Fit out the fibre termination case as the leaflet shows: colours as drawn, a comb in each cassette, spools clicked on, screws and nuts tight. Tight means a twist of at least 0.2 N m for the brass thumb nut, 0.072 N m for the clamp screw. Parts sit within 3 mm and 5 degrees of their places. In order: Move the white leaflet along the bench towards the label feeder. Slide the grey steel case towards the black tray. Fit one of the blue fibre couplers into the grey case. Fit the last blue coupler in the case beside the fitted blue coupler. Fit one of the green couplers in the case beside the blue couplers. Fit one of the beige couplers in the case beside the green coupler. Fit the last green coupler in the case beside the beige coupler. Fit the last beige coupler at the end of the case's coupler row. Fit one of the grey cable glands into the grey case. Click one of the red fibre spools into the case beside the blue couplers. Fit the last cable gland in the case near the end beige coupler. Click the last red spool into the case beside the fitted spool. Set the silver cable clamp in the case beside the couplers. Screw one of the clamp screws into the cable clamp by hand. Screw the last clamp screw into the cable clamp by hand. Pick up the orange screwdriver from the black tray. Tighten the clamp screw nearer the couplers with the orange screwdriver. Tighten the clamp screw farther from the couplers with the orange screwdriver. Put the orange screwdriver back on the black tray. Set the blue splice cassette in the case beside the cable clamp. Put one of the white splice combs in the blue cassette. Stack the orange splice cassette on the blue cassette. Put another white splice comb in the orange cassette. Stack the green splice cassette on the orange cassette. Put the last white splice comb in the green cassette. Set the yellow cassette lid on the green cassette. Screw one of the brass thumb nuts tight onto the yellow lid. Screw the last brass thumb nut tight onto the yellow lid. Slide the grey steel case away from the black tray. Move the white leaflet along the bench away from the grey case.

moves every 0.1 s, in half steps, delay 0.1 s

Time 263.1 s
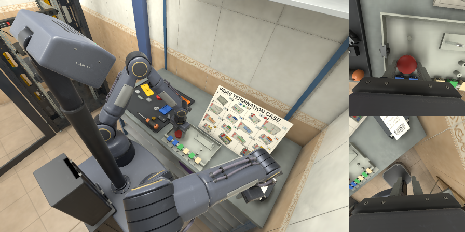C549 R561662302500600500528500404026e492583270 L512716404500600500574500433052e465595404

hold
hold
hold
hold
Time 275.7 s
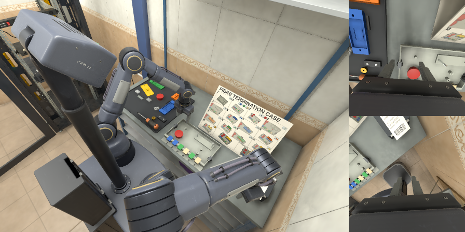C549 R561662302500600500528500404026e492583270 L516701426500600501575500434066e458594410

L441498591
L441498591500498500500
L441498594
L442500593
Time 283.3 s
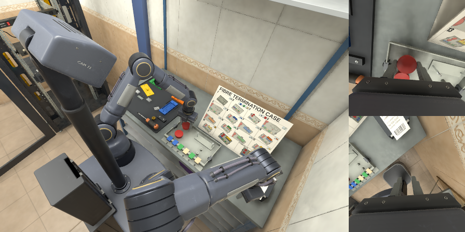C549 R561662302500600500528500404026e492583270 L524711416500600500584500446052e467599407

L500510500
L497510500
L497510500
L497510500
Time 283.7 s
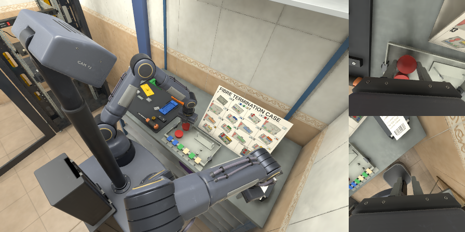C549 R561662302500600500528500404026e492583270 L524714416500600500584500446052e469600408

L497510500
L497510500
L497510500
L497510500
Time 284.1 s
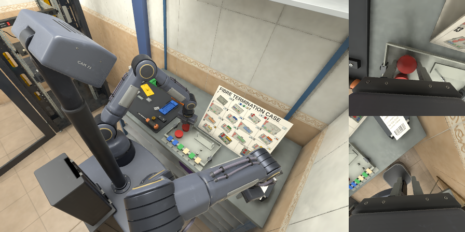C549 R561662302500600500528500404026e492583270 L524716416500600500584500446052e470601408

L497514500
L497518500
L497522500
L497528500
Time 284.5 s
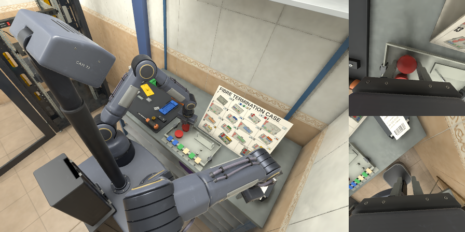C549 R561662302500600500528500404026e492583270 L524716416501600500584500446052e470601408

L499500501500500500500
hold
hold
hold
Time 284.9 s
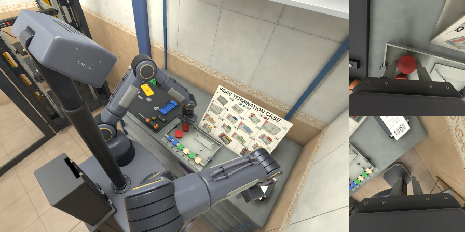C549 R561662302500600500528500404026e492583270 L524716416501600500584500446052e470601408

hold
hold
L500498500500500500510
hold
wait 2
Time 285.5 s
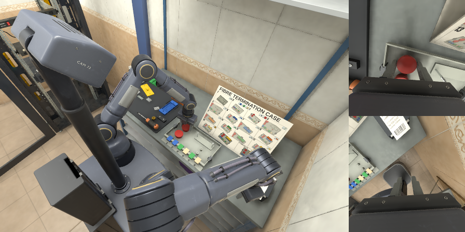C549 R561662302500600500528500404026e492583270 L524716416501600500584499446061e470601408

hold
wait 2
L497472500
L494446503500502500504
L477430517
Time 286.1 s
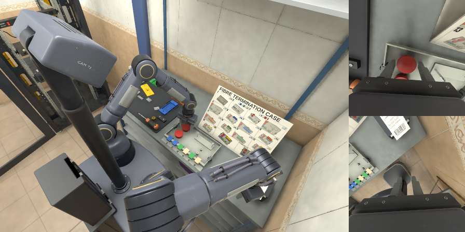C549 R561662302500600500528500404026e492583270 L524714417500600500584500446062e469600408

L456434535500502500500
L434458556500504500500
L420484570499504501500
L413496577499504501500
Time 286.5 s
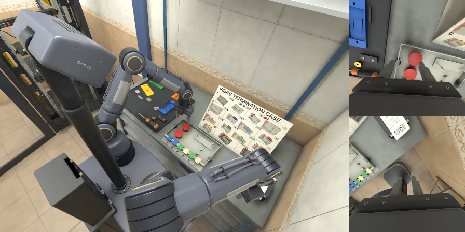C549 R561662302500600500528500404026e492583270 L516702423501600500583500445066e457593409

L411498575500506500500
L413498574501506501500
L414498572501504501500
L414500572500504500500
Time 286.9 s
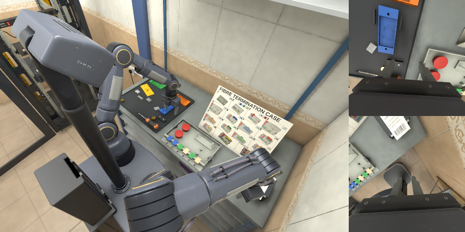C549 R561662302500600500528500404026e492583270 L497701440500600500581500441066e444591415

L411500575500506500500
L413498574500506500500
L414498572500504500500
L414498572500504500500
